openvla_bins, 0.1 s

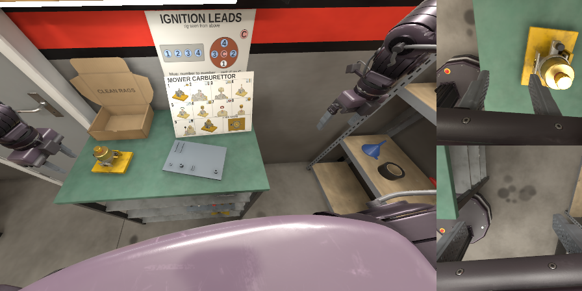R 403 -74 495, 0 57 82, 98 -15 11, 110. L -528 60 505, 0 57 82, 3 -82 57, 50. Base. Camera 631, 0 -57 -82

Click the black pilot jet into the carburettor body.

done
